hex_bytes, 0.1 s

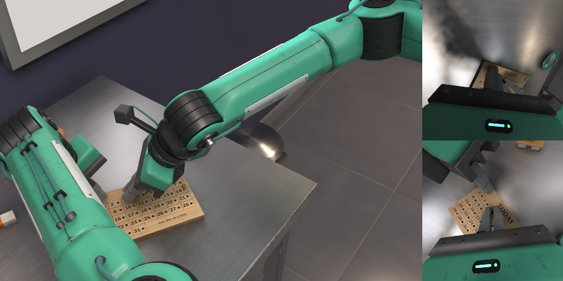R -146 636 557, -56 83 2, 4 0 100, 6. L -203 640 554, 30 91 28, 67 -41 62, 0. Camera 669, 0 68 74, 100 0 0

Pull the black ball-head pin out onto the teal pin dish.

8158007EA800800800FED800800800800800800FD4
